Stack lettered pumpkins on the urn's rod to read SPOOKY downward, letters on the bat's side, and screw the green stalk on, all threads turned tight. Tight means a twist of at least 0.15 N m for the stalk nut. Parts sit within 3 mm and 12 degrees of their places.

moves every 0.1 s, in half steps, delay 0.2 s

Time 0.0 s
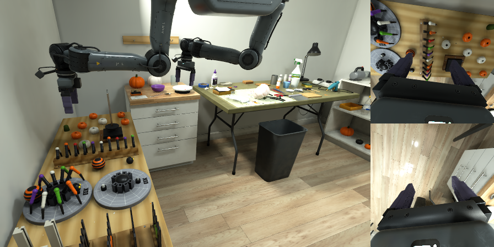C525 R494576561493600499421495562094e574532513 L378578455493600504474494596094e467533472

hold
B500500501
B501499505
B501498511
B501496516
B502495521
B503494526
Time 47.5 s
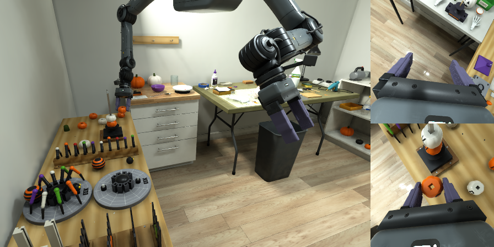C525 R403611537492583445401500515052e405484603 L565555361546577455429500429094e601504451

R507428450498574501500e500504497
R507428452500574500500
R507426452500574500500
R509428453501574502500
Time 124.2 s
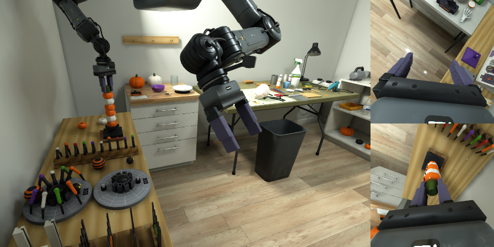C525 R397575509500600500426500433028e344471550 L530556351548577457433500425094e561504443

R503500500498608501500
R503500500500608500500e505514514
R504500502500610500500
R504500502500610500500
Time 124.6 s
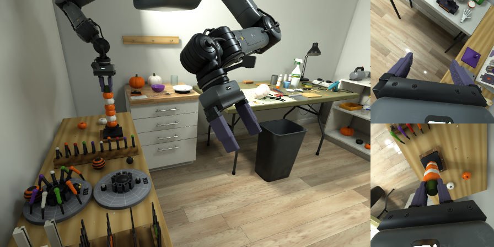C525 R396575509500600500400500499028e345474554 L530556351548577457433500425094e561504443

R504500502500608500500
R503500500499608498500e508512514
R504500499499610498500
R506500501499610498500
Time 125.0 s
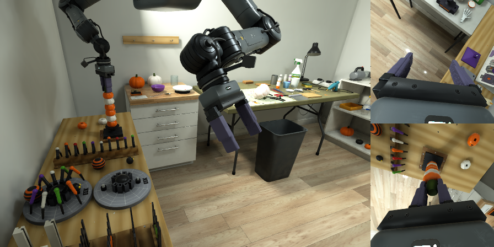C525 R396575509499600500440500580028e347478558 L530556351548577457433500425094e561504443

R506500501499608498500e508512511
R504500499500608497500
R506500498500610497500
R506500498499610498500
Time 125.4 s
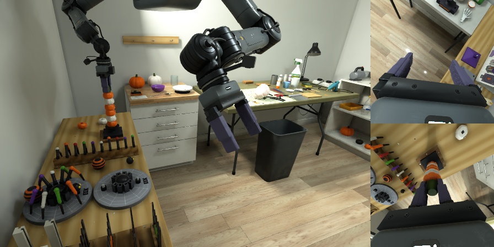C525 R396576510499600500509500600028e348480560 L530556351548577457433500425094e561504443

R506500498499610498500e506508508
R506500498499608498500
R505500496500608500500
R505500496500610500500
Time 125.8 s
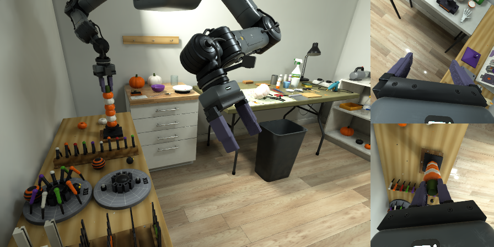C525 R396576510500600500586500552028e350483563 L530556351548577457433500425094e561504443

R505500496499610498500
R505500496497610500500e507508512
R505500496497608500500
R503500498499608498500
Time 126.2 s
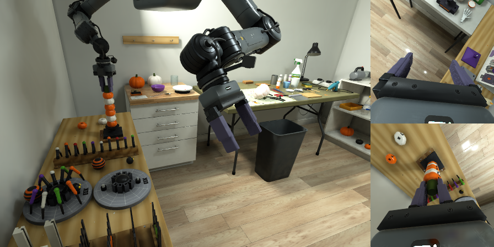C525 R397576510500600501596500471028e352486565 L530556351548577457433500425094e561504443

R502500496500602500500
R502500496500564500500
hold
hold
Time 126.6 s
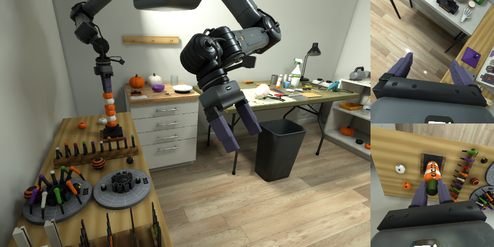C525 R397576510500600501556500417028e354488567 L530556351548577457433500425094e561504443

hold
R502500499497500500511
hold
R503500498500500500500
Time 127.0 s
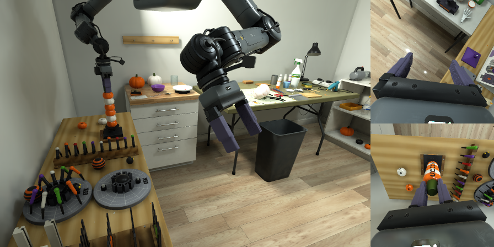C525 R397576510500600500555500416028e354488567 L530556351548577457433500425094e561504443

hold
R499500498500476500500
R498500501500434500500e491488494
R498500501500406500500
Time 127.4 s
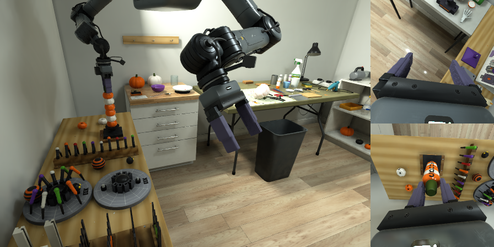C525 R397576509500600500556500417039e354489567 L530556351548577457433500425094e561504443

R499500498500398500500
R500500500500398500500
R500500500500398500500
R501500502500398500500e490486487
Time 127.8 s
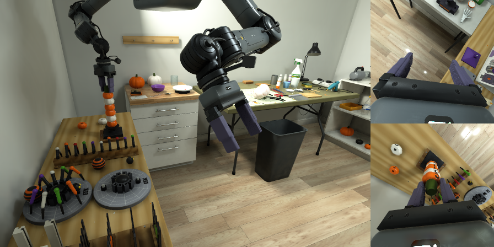C525 R397576509500600500598500482039e352486565 L530556351548577457433500425094e561504443

R500500500500398500500
R499498498500396500500
R500500500500396500500
R500500500500398500500
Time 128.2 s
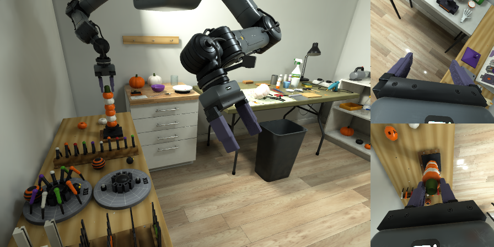C525 R397576509500600500582500557039e350483563 L530556351548577457433500425094e561504443

R500500500500398500500e491486484
R500500500500398500500
R500498500500398500500
R500500500500398500500
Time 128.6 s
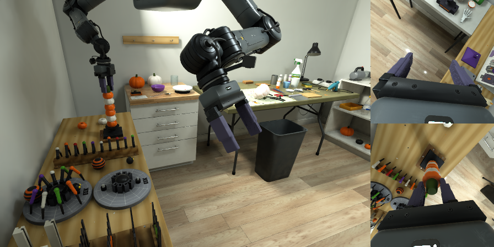C525 R397576509500600500518500598039e349481560 L530556351548577457433500425094e561504443

R500500500500396500500
R500500500500396500500e492484486
R500500500500398500500
R500500500500398500500
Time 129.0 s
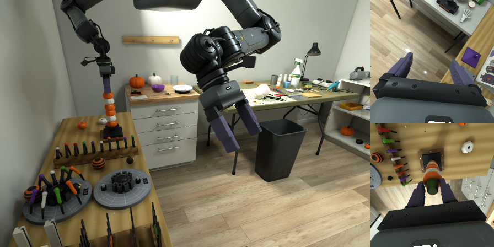C525 R397576510500600500443500582039e347478558 L530556351548577457433500425094e561504443

R500500500500398500500
R500498500500420500500
R500498500500462500500
R500500500
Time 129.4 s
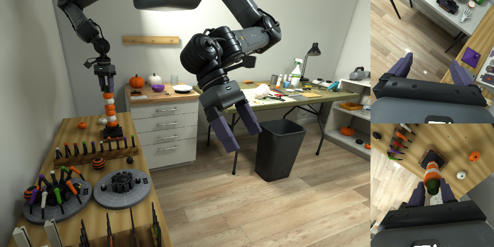C525 R397576509500600500405500530039e346476556 L530556351548577457433500425094e561504443

hold
R500500500500502500484
hold
hold
hold
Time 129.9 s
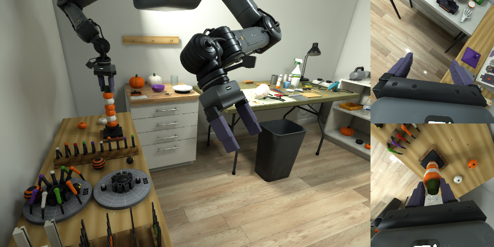C525 R397575509500600500402500521039e346476555 L530556351548577457433500425094e561504443

hold
hold
R504500499499522498493
R504500499499564498500e502504503
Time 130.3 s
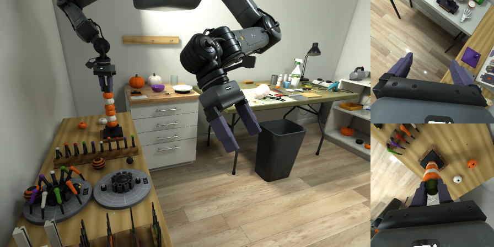C525 R396575510499600500402499521029e346476555 L530556351548577457433500425094e561504443

R504500499499592498500
R504500499499600498500
R504500499499602498500
R504500499500604497500
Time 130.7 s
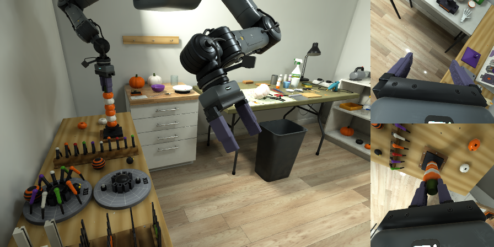C525 R396575510499600500431499573029e347478557 L530556351548577457433500425094e561504443

R504500499499604498500
R504500499499602498500e507510510
R504500499499602498500
R504500499499604498500
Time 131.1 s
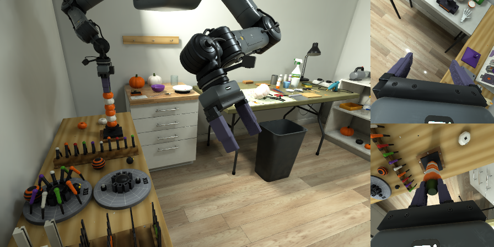C525 R396575510499600500502500600029e348481560 L530556351548577457433500425094e561504443

R504500499499604498500
R504500499499604498500e508508507
R502500499500604500500
R501500502500602500500
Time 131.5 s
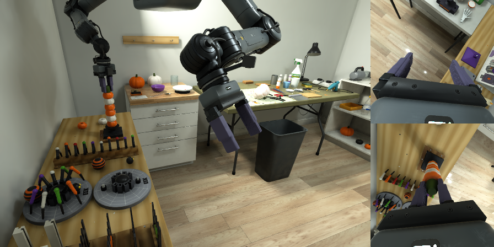C525 R397576509500600500564500577029e350483562 L530556351548577457433500425094e561504443

R501500502500604500500
R501500502502606499500
R502500503502586499500
R502500503500550500500
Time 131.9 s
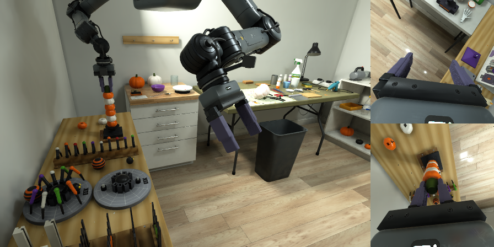C525 R396575509500600500600500500029e352486564 L530556351548577457433500425094e561504443

R504500502499524498500
hold
hold
R503500500502518499500e498498494
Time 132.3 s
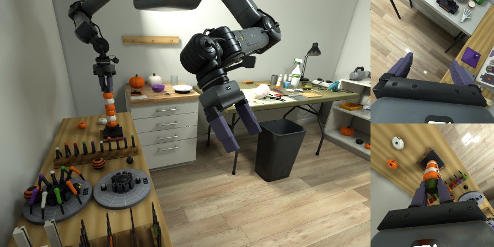C525 R396575509500600500597500477029e353486566 L530556351548577457433500425094e561504443

R503500500502534499504
R504500499500526500500
hold
hold
